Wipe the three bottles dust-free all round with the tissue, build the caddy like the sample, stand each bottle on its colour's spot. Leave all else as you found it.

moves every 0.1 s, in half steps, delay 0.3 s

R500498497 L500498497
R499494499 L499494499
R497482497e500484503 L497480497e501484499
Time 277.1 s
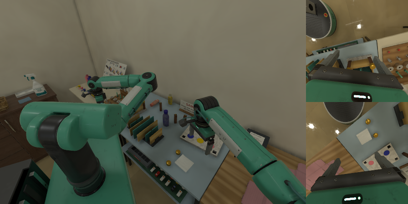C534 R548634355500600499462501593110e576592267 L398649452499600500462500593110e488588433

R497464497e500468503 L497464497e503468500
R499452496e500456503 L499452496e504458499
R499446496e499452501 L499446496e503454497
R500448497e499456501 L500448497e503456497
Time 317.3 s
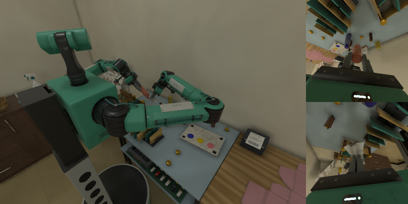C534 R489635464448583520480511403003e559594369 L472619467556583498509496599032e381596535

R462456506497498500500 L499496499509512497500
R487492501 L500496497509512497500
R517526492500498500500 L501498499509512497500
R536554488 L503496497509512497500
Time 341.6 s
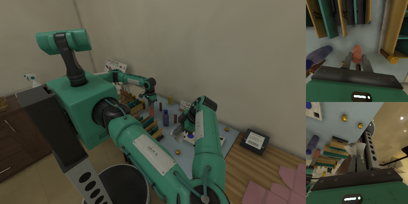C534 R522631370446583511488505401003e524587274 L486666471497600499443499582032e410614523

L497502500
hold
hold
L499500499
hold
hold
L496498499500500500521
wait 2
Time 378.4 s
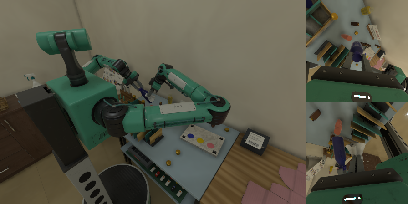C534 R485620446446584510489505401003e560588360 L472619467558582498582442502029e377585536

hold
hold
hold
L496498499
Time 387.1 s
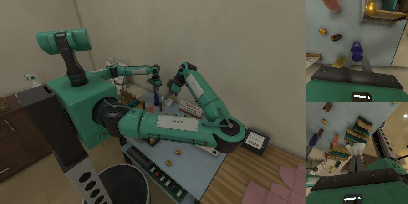C534 R512612422446583511489505401003e557587326 L496659516497600497435500576029e405606527

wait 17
L497498500500502500521
hold
L497498500500500500500
hold
hold
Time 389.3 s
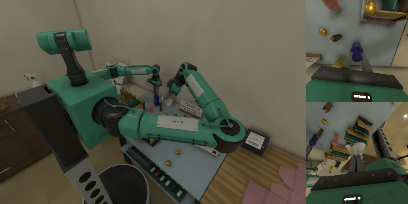C534 R512612422446583511489505401003e557587326 L496659516497600497436500576035e405606527

L500478500
L507446499501500499500
L535450499506500494500
L575488500509500489500
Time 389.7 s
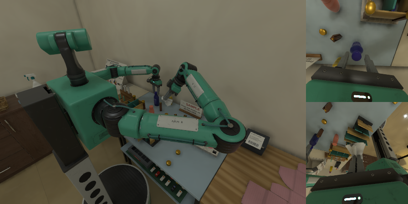C534 R512612422446583511489505401003e557587326 L496659516496600497436500576050e406606527

L600516500510500487500
L607524502512500486500e580500453
L593524501512500486500e569498456
L569520500510500487500
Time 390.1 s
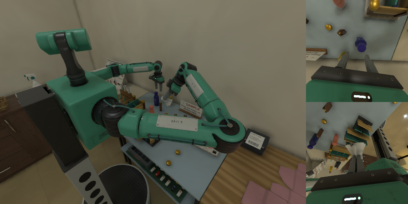C534 R511612422446584511489505401003e557587326 L505651516501600500436500576050e412603525

L541516499
L514510500
L500504500
L497502500501500499500
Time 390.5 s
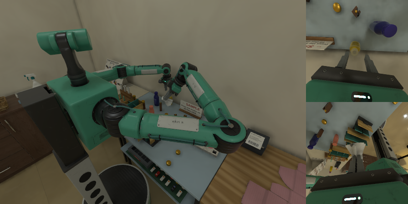C534 R512612422446583510489505401003e557587327 L526657516509599508435500576050e427603516

hold
hold
hold
hold
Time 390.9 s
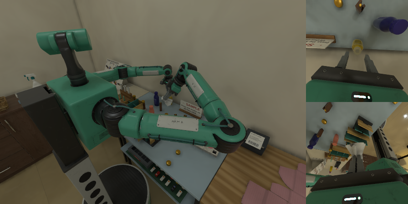C534 R511612422446583511489505401003e557587327 L528659516510599509436500576050e429603514

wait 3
L496520499
L494540500
L496538501
L497522500
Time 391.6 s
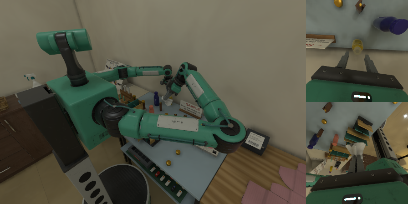C534 R512612422446583511489505401003e557587327 L528659516511599509436500576050e429603514

L496512499
hold
hold
L497498500500500500460
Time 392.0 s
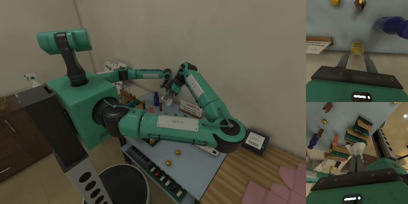C534 R512612422446583511489505401003e557587327 L528667516510599509436500576050e428608514

L497498500500500500460
L497498500501500499460
L497498500501500499471
hold
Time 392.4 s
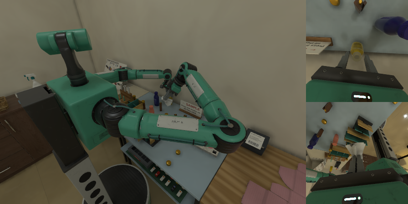C534 R512612422446583511489505401003e557587327 L528667516510599509436500576038e428608513

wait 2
L496490499
L492458494499498499500
L483426488499492496500
L462422470497482489500e460474533
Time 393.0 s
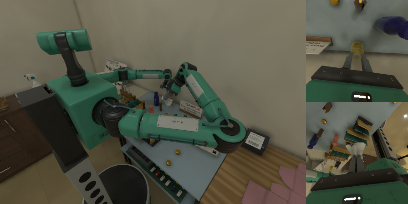C534 R512612422446583511489505401003e557587327 L528667516511599510436500576028e428608514

L440436452496472484500e439486543
L427446442495466480500e431502541
L426450438493464479500e432508536
L425450437490464479500e437506530
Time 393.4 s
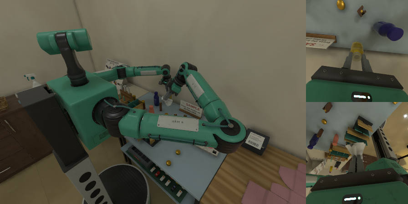C534 R512612422446583511489505401003e557587327 L524655513514599510430503572028e423604518

L426448435488464479500e443504525
L427450437488466479500
R493500504 L426448438488466479500
R466506531e509494538 L425448437486466480500
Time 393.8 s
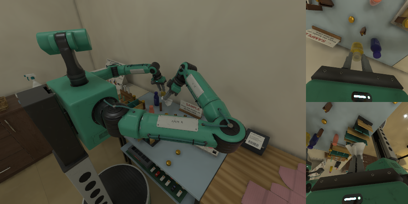C534 R511612422446583511489505401003e557587327 L509643500527596511416518550028e408604527

R435512557 L425450437485466479500
R424516568 L425450439482468479500
R423518570 L426448441482468479500
R424516565 L429448438482468479500e486494505
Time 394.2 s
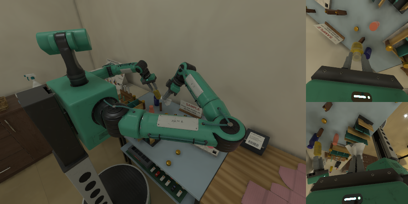C534 R509613425446583511489505401003e558587330 L493632486539591511410536525028e397605530

R431516558 L433456440483470480500
R450514543 L454480458487482487500
R471514525 L478504480493492493500
R487510510 L493510493
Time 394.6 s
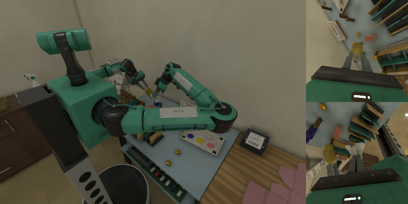C534 R492617440446584510489505401003e560587350 L478620473551585511415552497028e392605532

R497506500 L499508496
hold
hold
hold
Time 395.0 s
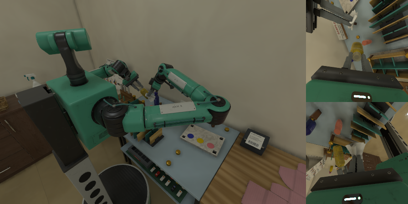C534 R485620447446584510489505401003e560588360 L471619467556582511419557486028e391606532

hold
hold
hold
L499498499
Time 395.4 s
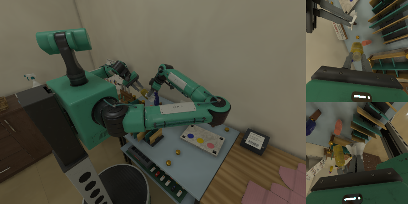C534 R485620446446584511489505401003e560588360 L471620467556582511419557486028e391607532

hold
hold
hold
hold
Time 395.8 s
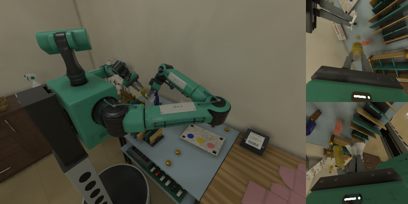C534 R485620446446584511489505401003e560588360 L471620467556582511419557486028e391607532

hold
hold
hold
hold
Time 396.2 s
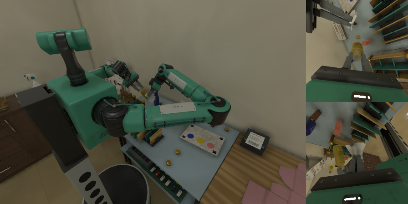C534 R485620446446584511489505401003e560588360 L471620467556582511419557486028e391607532

hold
hold
hold
hold
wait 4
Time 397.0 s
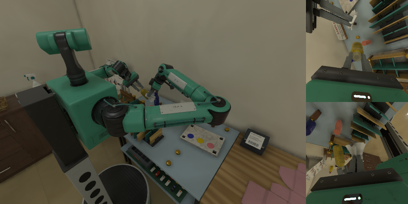C534 R485620446446584511489505401003e560588360 L471620467556582511419557486028e391607532

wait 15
R498504535513520499500
R499508574528542498500 L499498499499500501500
R496506582531546498500
R490500573528540500500
R472494549520524500500e495494530
R461490526e495484535 L499498499501500499500
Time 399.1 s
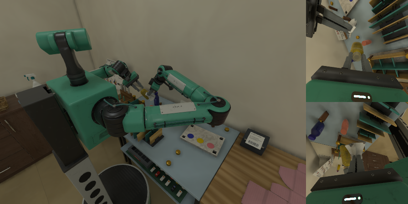C534 R485622454450582526474515405003e560588360 L471620467555583511419556486028e391607532

R480508514e497498523 L499498499504504499500
R510530507 L499498499507508499500
R530552502 L500494497507512499500
R534566498497498500500 L503492494507514496500
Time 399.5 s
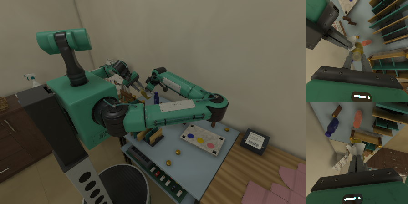C534 R480621466457577546457528414003e559587365 L472620467555583511419556486028e392607532

R530560499 L501494496507514496500
R520544500 L500494497509514494500
R499508499499498499500 L500494497509514494500
R476470498 L501494496509514494500
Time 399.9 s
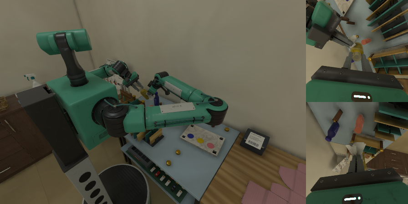C534 R485630467456577546457527414003e560592363 L471620467555583512417555495028e391606532

R460444497497496500500 L500494497507514496500
R458438497 L500494497506514494500
R470460498 L501496496
R484486501 L501498496500504497500
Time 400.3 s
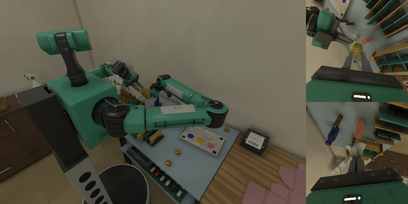C534 R487632467456578545458527413003e560593362 L471620467556582513417555507028e391604532

hold
hold
hold
hold
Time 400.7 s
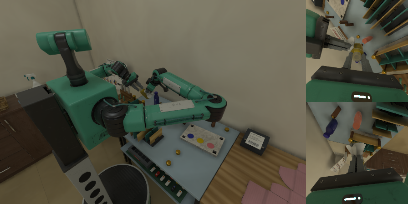C534 R481624466456578543459526412003e559589366 L471620468557581512418556514028e390604533

hold
hold
hold
R482490498 L501494496504506496500
R476480498499498501500 L500494497507512496500
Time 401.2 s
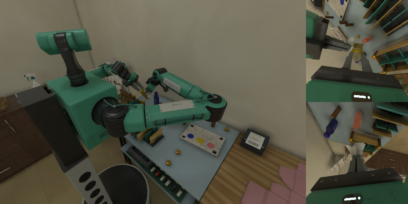C534 R482624466456578544459526412003e559589366 L471620467557581512418555514028e390604533

R489494500497496500500 L500494497509516494500
R511520500 L500498497510516496500
R528546500e503520483 L503496497509514497500
R537564501497498500500 L501492496509514497500e487490504
